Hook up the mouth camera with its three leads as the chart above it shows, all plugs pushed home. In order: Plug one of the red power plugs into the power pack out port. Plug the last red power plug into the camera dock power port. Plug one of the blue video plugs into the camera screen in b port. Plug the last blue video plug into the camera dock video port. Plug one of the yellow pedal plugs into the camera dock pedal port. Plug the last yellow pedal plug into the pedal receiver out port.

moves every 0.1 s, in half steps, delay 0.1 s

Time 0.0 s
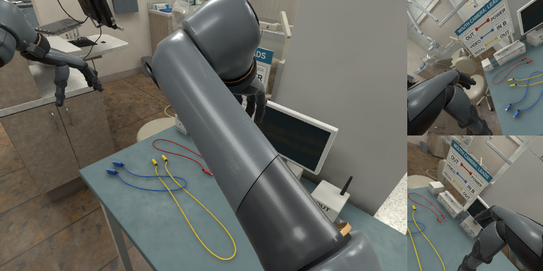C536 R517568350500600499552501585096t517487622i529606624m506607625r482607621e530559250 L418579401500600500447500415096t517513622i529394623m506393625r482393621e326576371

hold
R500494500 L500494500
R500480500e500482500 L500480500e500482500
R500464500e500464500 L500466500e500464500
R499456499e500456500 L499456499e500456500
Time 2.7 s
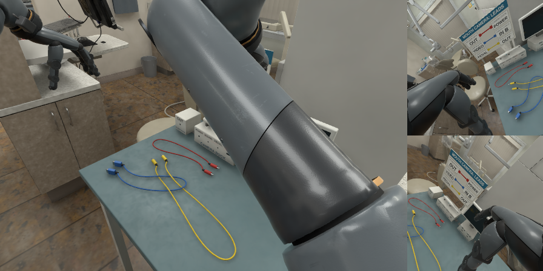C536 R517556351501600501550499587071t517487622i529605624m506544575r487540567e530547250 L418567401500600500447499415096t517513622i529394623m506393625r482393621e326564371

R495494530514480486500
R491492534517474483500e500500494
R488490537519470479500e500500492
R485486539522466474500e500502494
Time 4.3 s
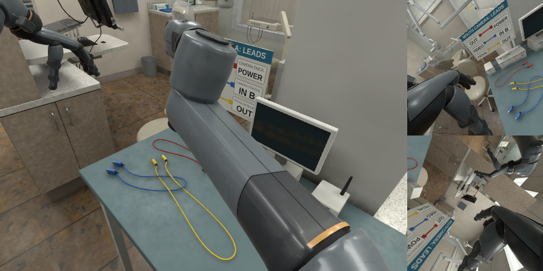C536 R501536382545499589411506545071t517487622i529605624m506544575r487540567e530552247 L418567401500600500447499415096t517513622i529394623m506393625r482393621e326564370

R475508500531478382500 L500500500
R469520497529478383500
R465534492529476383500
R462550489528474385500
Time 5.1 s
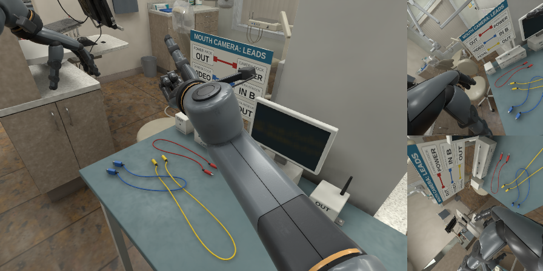C536 R483550378444458572501586551071t517487622i529605624m506544575r487540567e531553245 L418567401500600500447499415096t517513622i529394623m506393625r482393621e326564371

R482604467514462408500e500502494
R491608464512460414500e500502497
R499606462507460421500e500500497
R506600461506460428500e500500497
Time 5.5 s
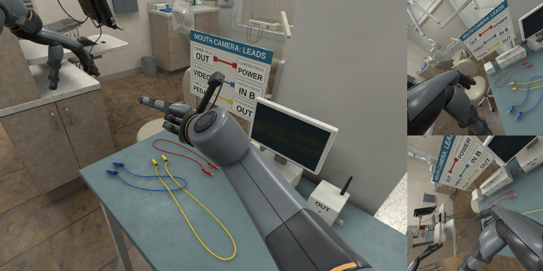C536 R478571371414498551537567565071t517487622i529605624m506544575r487540567e531554244 L418567401500600500447499415096t517513622i529394623m506393625r482393621e326564371

R512594461503462436500e500500497
R518586461501464443500e500500494
R519574462501466452500e499498499
R520564466499472459500e499500501
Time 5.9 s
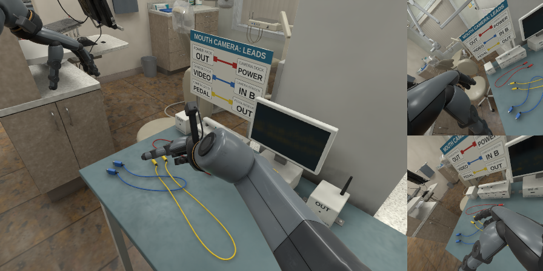C536 R480595361413543525544541580071t517487622i529605624m506544575r487540567e530554243 L418567401500600500447500415096t517513622i529394623m506393625r482393621e326564371

R519552471498476466500
R516540476498480474500
R512530483498486480500
R507518490497492489500
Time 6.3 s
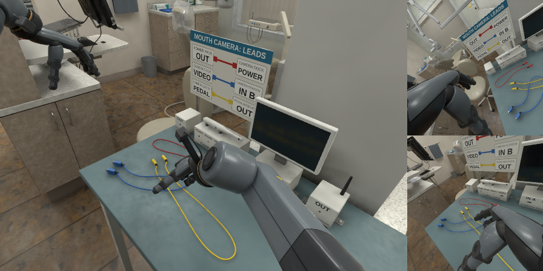C536 R485610353427568507536529589071t517487622i529605624m506544575r487540567e530555242 L418567401500600500447500415096t517513622i529394623m506393625r482393621e326564371

R503508494499496496500
hold
hold
hold
Lm500502500
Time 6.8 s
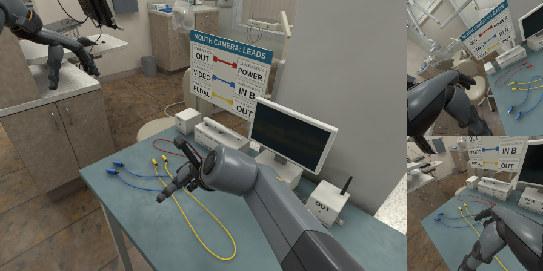C536 R486613352431572503534528590071t517487622i529605624m506544575r487540567e530555242 L418567401500600500447499415096t517513622i529394623m506393625r482393621e326564371

Lm500519499r501511502
Lm500544486r504542495
Li500501500m500556464r505563468
Lm500542457r504552450
Lm500519468r501525456
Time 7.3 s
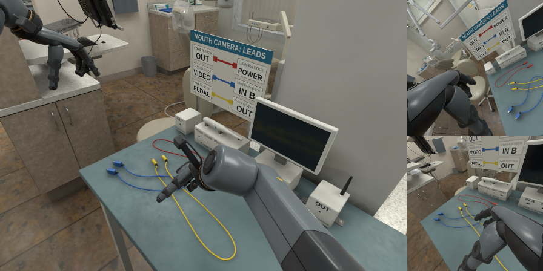C536 R486613352431572503534528590071t517487622i529605624m506544575r487540567e530555242 L418567401500600500447499415080t517513622i529394624m506437610r486436615e326564371

hold
Lm500502494r500501493
Lm500500496r500500495
Lr500499496
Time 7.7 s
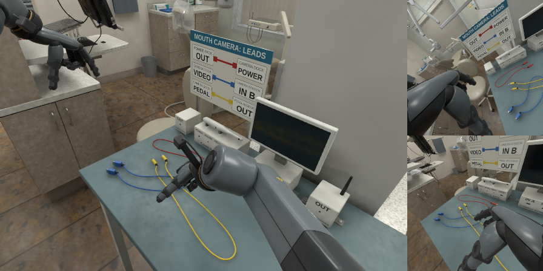C536 R486613352431572503534528590071t517487622i529605624m506544575r487540567e530555242 L418567401500600500447499415071t517513622i529395624m506456578r487461571e326564371

L504500501501502499500
L511498506504504496500
L517496509507504493500
L522494512510506490500e500502500
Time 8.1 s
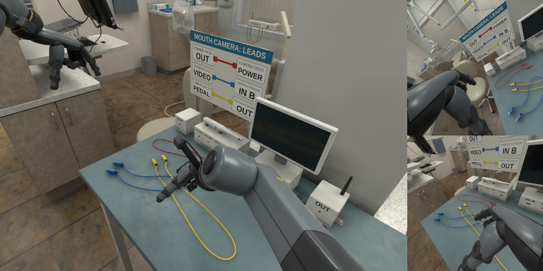C536 R486613352431572503534528590071t517487622i529605624m506544575r487540567e530555242 L419567401500600500446501416071t517513622i529395624m506456575r487460567e326564371

L531494515513510488500e499498499
L536490518517512486500e504502501
R500500500 L541488519520514486500e503506503
L545484518523516483500e501506501
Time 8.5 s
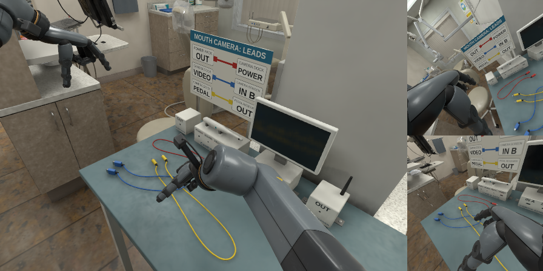C536 R486612352431572504534528590071t517487622i529605624m506544575r487540567e530554242 L425566405508599509442512420071t517513622i529395624m506456575r487460567e327565371

L552482517526518481500e499506501
L556478515530522479500e501506501
L556474512534524478500e500506500
L559470507539526480500e503508503
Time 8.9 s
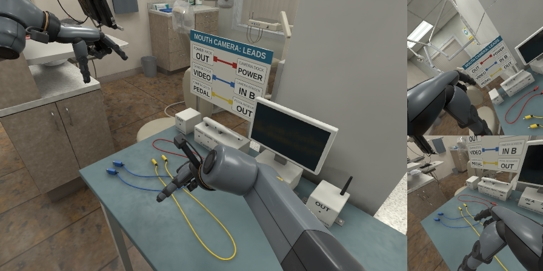C536 R486613352431572503534528590071t517487622i529605624m506544575r487540567e530555242 L438561410525593526434536434071t517513622i529395623m506456575r487460567e328566372

L561468500541528480500e504508504
L561470494543532481500e506506503
L561472486546534484500e507502504
L560478476548538484500e506500503
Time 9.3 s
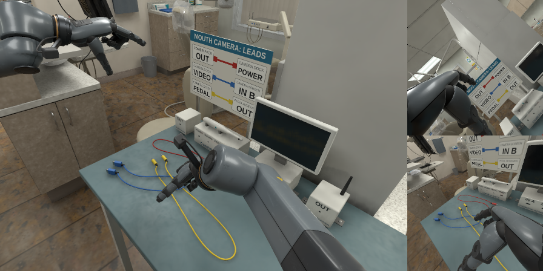C536 R486612352431572504534528590071t517487622i529605624m506544575r487540567e530555242 L452554411546577545430562465071t517513622i529395623m506456575r487460567e329567373

L559492463550542488500e508500503
L555510453551544495500e506498506
L551530440549550502500e508496506
Re500502500 L542558429551554512500e510496504
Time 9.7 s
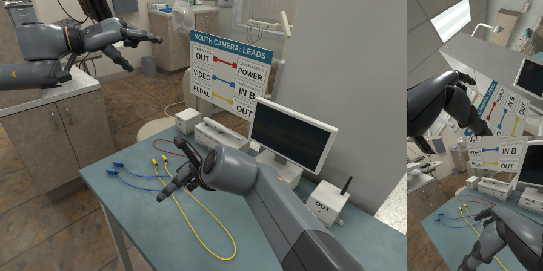C536 R486612352431572504534528590071t517487622i529605624m506544575r487540567e530554242 L466551403566554552432572512071t517513622i529395623m506456575r487460567e331566374

L531584420556558521500e510494507
L517608417560560528500e511492506
L503628419569564537500e518488507
L490632426581566538500e520484509
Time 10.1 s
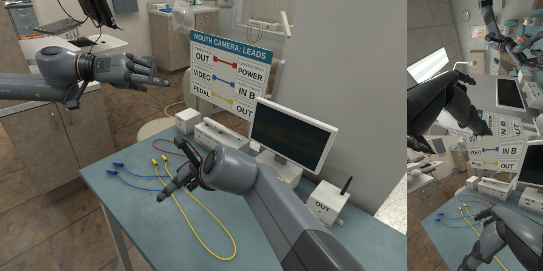C536 R486613352431572504534528590071t517487622i529605624m506544575r487540567e530554242 L473568386579545542440546566071t517513622i529395623m506456575r487460567e334565375

L480628442591568537500
L474616458603574532500
L472600474610580525500
L476582487613584519500e537468509
